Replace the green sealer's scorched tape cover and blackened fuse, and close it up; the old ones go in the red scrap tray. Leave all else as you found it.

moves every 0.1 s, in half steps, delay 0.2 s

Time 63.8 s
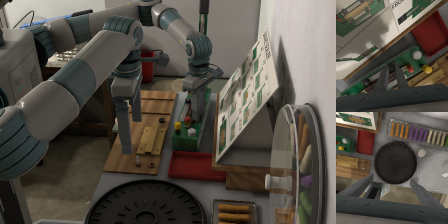C532 R472647457500600500489500401128e428598387 L520699556500600500455500411021e477622629

L498498500500360500500e500488494
L498498500500360500500
L498498500500360500500
L498498500500360500500
L498498500500360498500
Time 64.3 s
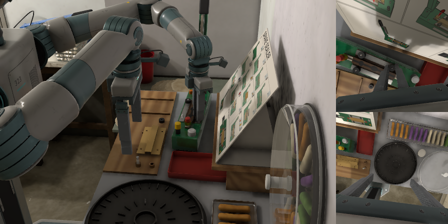C532 R472647457500600500489500401128e428598387 L520699556500600500551500414021e476620628

L498498500500360498500e500486494
L498498500500360498500
L498498500500360498500
L498498500500360498500
L498498500500360498500e500488494
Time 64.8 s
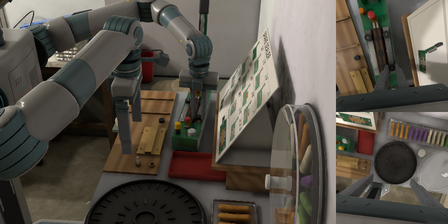C532 R472647457500600500489500401128e428598387 L520699556500600500600500496021e476617628

L498498500500360498500
L498498500500360498500
L498496500500360498500e501482489
L498496500502360500500
L498494500500360500500
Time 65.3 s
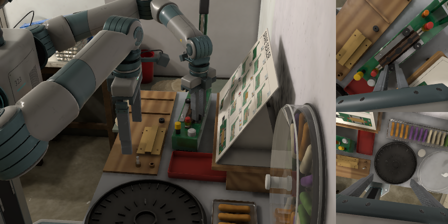C532 R472647457500600500489500401128e428598387 L520699556500600500557501582021e476614627

L498494500502360500500
L498494500500384500500
L498496500500426500500
hold
hold
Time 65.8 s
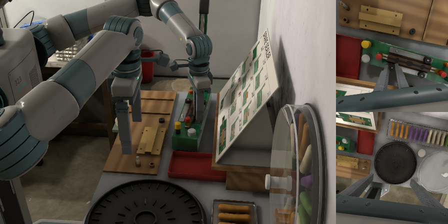C532 R472647457500600500489500401128e428598387 L520698556500600500467500594021e476611626

hold
hold
L498484500
L495472503500504500500
L476460512500518500500
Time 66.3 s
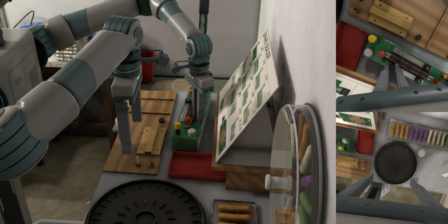C532 R472647457500600500489500401128e428598387 L520698556500600500459500591021e476611626

L452458523500532500500e479476532
L423468536500544500500e468478554
L399482548500548500500e460482568
L386494554500550500500e456496577
L380498555500552502500
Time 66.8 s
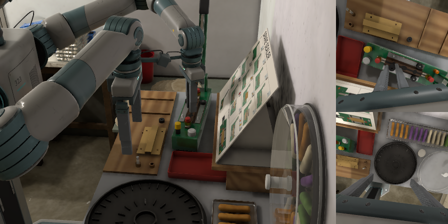C532 R472647457500600500489500401128e428598387 L510691561501600500480500598021e470606635

L380498555500552502500
L382502555500552502500
L386518554500550502500
L396538547500550502500e461526557
L424572534500550502500e481540538
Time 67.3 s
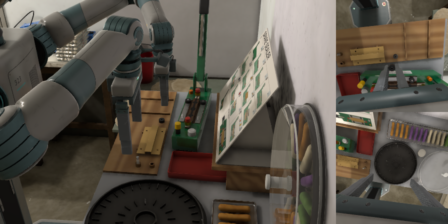C532 R472647457500600500489500401128e428598387 L486691572501600500516500599021e459607651

L455596520500552502500e503552512
L479600507500552502500
L492586502500548500500
L496560501500534500500
L496536501
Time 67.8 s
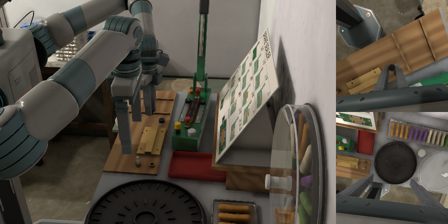C532 R473647457500600500489500401128e428598387 L476709576500600500551500586021e459617656

L498516500
hold
hold
hold
L498500499500500498510
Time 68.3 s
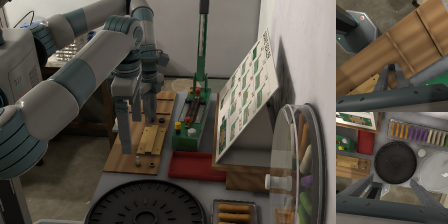C532 R472647457500600500489500401128e428598387 L476714576500600500557500582021e459620655

hold
hold
L498498500
L498492500500502500500
L498466500500516500500
L500436500500532500500
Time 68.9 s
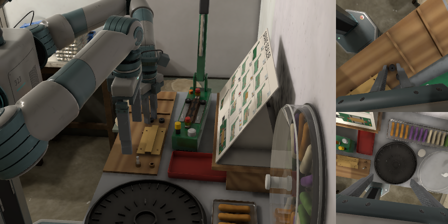C532 R472647457500600500489500401128e428598387 L476714576500600500558500582031e459620656

L506406500500544500500e484448504
L517392504500550500500e482442503
L549406506500550500500
L581430510500550500500
L609462514500550502500
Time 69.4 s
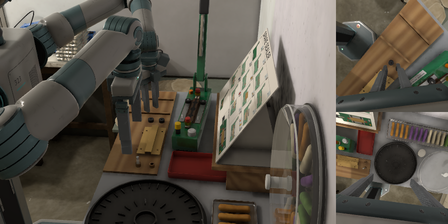C532 R472647457500600500489500401128e428598387 L479697577501600500578500562031e456611657

L621482514502552501500
L626496515502552500500e532508465
L626498515501552498500e533506461
L626498517500550498500
L624500516500550498500
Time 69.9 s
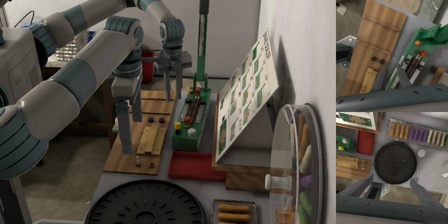C532 R473647457500600500489500401128e428598387 L504692580499600500595501530031e460611652

L611506515500552498500
L590512512501550498500
L558512508501536498500
hold
hold
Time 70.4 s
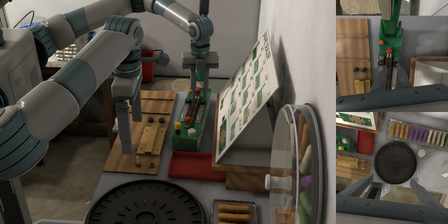C532 R473647457500600500489500401128e428598387 L525694583499600500600501496031e467615644

hold
hold
hold
L498512500500516500500
L498522500500530500500
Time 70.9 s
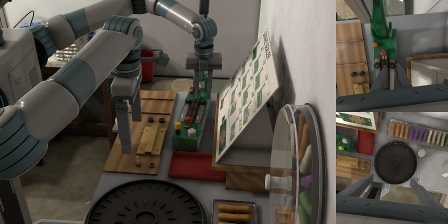C532 R472647457500600500489500401128e428598387 L526694583500600500600500493031e467615643

L498526500500530500500
L498520500
L498510500
hold
hold
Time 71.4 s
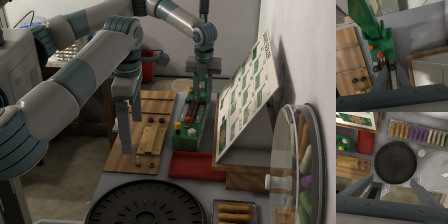C532 R472647457500600500489500401128e428598387 L527698583500600500598500478031e468618643

hold
L498500500500500500478
hold
hold
hold
L498498500500476500500
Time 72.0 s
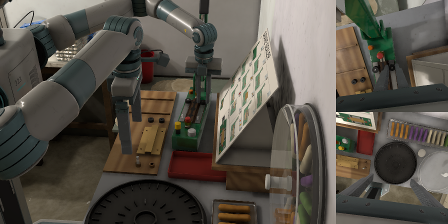C532 R472647457500600500489500401128e428598387 L527698583500600500598500478021e468618643

L498498500500436500500e502492493
L498498500500398498500
L498498500500378498500
L498498500500370498500e502488493
L498498500500368500500
L498500500500368500500
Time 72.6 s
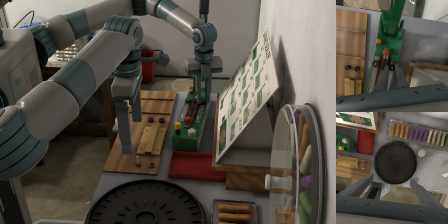C532 R472647457500600500489500401128e428598387 L527698583500600500595500533021e468616643

L498500500500368500500
L498500500500368500500e502486491
L498500500500368500500
L498500500500370500500
L498500500500370500500
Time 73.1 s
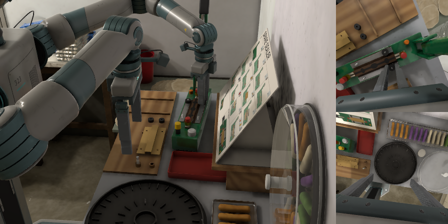C532 R472647457500600500489500401128e428598387 L526698583500600500529500596021e468613642

L498500500500368500500
L498500500500368500500e503486489
L498500500500368500500
L498500500502368500500
L498500500502368500500
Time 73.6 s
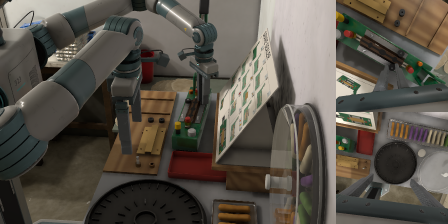C532 R472647457500600500489500401128e428598387 L526698583500600500440500580021e468610641

L498500500500368500500e503482487
L498500500500368500500
L498500500500368500500
L498500500500390500500
L498500500500432500500
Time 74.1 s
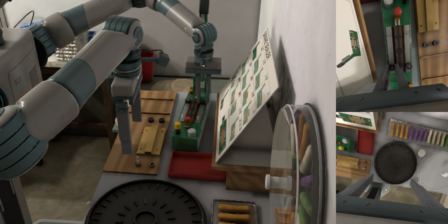C532 R472647457500600500489500401128e428598387 L527698582500600500400500498021e467606639

hold
L498500500500490500500
hold
hold
hold
